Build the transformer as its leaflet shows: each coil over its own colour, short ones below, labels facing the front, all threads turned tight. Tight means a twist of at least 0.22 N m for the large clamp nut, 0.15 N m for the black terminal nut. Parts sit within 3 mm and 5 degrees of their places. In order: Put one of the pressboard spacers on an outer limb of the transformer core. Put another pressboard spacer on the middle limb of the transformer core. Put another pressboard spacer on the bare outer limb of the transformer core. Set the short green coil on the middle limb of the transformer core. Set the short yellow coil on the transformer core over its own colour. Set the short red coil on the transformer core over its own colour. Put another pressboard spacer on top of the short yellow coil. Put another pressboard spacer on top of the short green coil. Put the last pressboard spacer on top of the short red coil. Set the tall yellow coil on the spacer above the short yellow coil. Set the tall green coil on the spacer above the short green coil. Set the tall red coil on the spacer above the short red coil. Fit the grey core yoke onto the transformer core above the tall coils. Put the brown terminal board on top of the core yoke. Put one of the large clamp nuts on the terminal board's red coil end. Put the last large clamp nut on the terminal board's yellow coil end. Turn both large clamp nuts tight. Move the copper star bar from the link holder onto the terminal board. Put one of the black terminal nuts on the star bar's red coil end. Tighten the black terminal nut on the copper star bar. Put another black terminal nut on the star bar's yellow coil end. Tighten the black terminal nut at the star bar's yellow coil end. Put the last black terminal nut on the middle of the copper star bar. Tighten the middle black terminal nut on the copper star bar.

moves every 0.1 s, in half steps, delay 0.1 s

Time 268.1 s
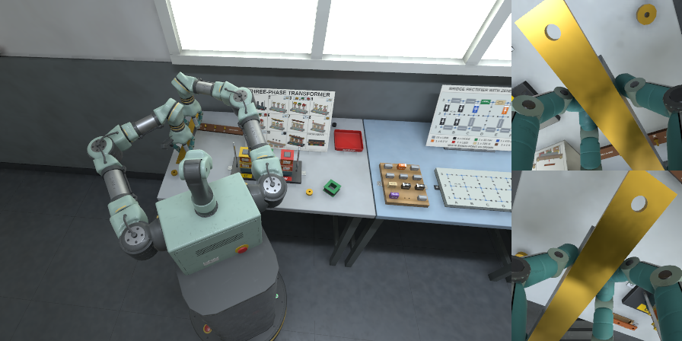C554 R423746500500600500599500488020t500473647i505513641m494513642e485686465 L418747460501600500401501512020t500527647i505487641m494487642e364695415

R502420494 L500420496
R502438494 L502440496500500502500
R500462494 L500464498
L500480498
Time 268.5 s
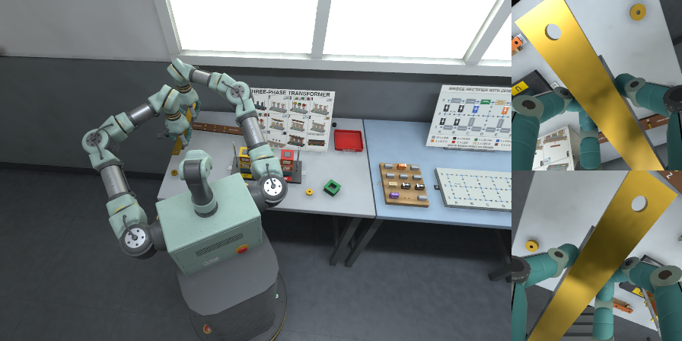C554 R423732499500600500599500488020t500473647i505513641m494513642e483678461 L418732460501600500401501512020t500527647i505487641m494487642e366684414

hold
R502494494
hold
hold
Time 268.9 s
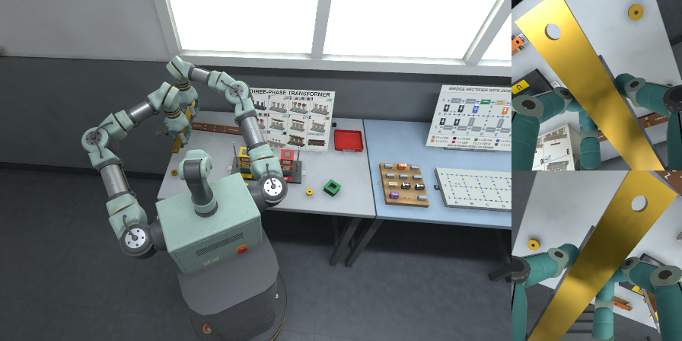C554 R423731499500600500599500488020t500473647i505513641m494513642e483677461 L418731460500600499401500512020t500527647i505487641m494487642e366683414

B500501495
B501501485
B501502473
B501503463
